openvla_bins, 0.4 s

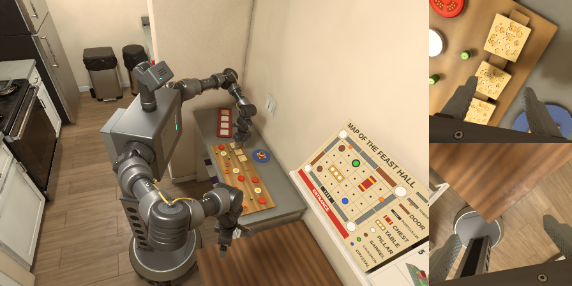R 42 385 986, -4 72 69, -19 67 -72, 110. L 173 21 1661, -4 72 69, 86 -32 39, 61. Base. Camera 1217, 4 -72 -69

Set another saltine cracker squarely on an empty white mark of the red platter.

128 128 128 128 128 128 255 138 162 93 125 153 153 141 128 128 128
